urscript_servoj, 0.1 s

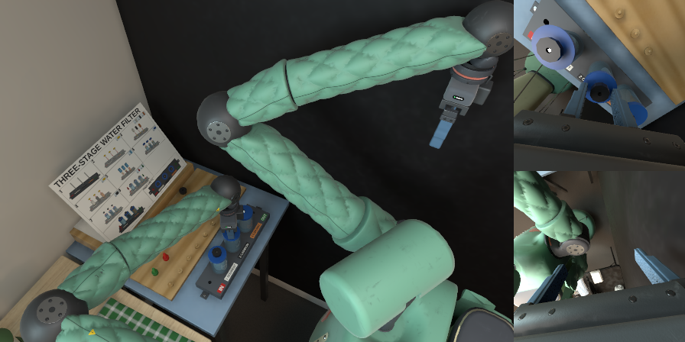R joints 124 -11 23 125 14 110 27, 102 -365 1523, 0 0 -100, 0 -100 0, 110. L joints 105 12 -101 115 -80 77 -45, 544 -167 1015, -1 0 -100, 56 -83 0, 38. Torso joints 650. Base. Camera 133 316 2059, 34 -54 -77, -86 -51 -2
servoj([2.1672, -0.2002, 0.3994, 2.1838, 0.2373, 1.9260, 0.4709]) # right
rq_move(0) # right
servoj([1.8341, 0.2105, -1.7580, 2.0134, -1.3915, 1.3466, -0.7854]) # left
rq_move(166) # left
set_torso([0.650])
set_base([0.000, 0.000, 0.0000])

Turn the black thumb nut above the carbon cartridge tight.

servoj([2.1659, -0.2004, 0.3996, 2.1867, 0.2377, 1.9244, 0.4707]) # right
servoj([1.8629, 0.2065, -1.7874, 2.0176, -1.3829, 1.3082, -0.3077]) # left
set_torso([0.651])
set_base([0.000, 0.000, -0.0003])
